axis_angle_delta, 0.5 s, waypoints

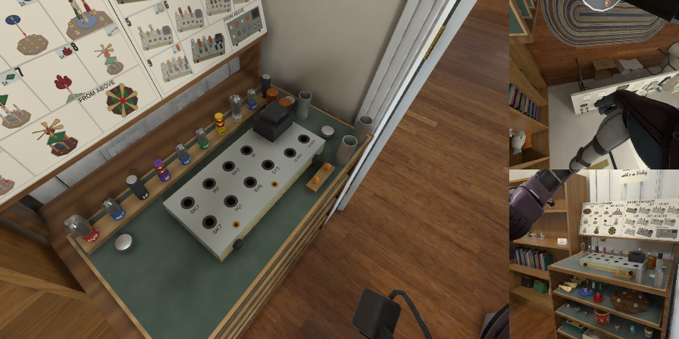R 377 198 399, 46 88 -6, -64 29 -72, 81, tips 13 -10 103, 18 89 104, 3 90 105, -11 90 102, -24 88 86. Base. Camera 454 99 614, 40 -39 -83, -70 -71 -1

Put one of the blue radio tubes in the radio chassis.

position: 19.2 -16.1 -5.0; rotation: 0.37 0.63 -0.68 113.5; thumb: 0.0 0.0 0.0; index: 0.0 0.0 0.0; middle: 0.0 0.0 0.0; ring: 0.0 0.0 0.0; little: 0.0 0.0 0.0
